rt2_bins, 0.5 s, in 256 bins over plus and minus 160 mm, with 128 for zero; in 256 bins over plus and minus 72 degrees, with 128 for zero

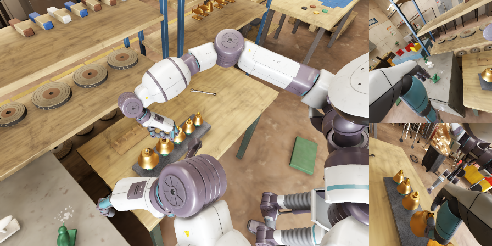R 714 7 160, 0 2 -100, -97 -26 0, 10, tips 24 36 133, 26 80 136, 9 54 93. L 594 399 437, 0 -1 -100, -97 -24 0, 119, tips 21 14 152, 30 -130 154, 6 -130 154. Base. Camera 445 544 992, 20 -61 -77, -94 -34 3

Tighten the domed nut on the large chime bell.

0 127 127 128 128 128 230 233 128 128 128 128 128 128 128 128 128 128 128 128 128 128 128 0 128 128 128 128 128 128 128 128 128 128 128 128
